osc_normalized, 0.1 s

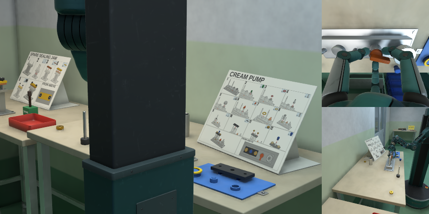R 318 -449 933, 0 0 -100, -88 48 0, 35, tips 0 -25 152, 23 13 152, -23 13 152. Base. Camera -934 682 1397, 72 -66 -22, -67 -74 0

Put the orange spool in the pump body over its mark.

[0.000, 0.000, 0.000, 0.000, 0.000, 0.000, 0.44, 0.000, 0.000, 0.000, 0.000, 0.000, 0.000, 0.010, -0.003, -0.002, 0.000, 0.000, 0.000]
